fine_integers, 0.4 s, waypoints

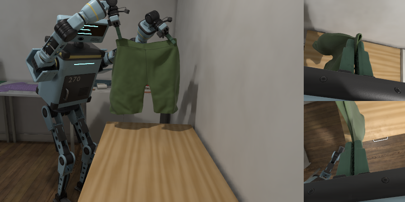R 467 20 1368, 25 18 -95, 64 -77 3, 3. L 717 237 1358, 69 20 -69, 53 -79 30, 4. Base. Camera 1476 -1036 1370, -55 79 -26, 81 59 6
46715,2034,136819,-28410,-10407,-4574,302,71749,23707,135826,26647,9865,12083,363,0,0,0

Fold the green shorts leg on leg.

46851,5113,134450,-28579,-10353,-4504,539,72042,26917,133450,26736,9976,12417,513,5,20,1
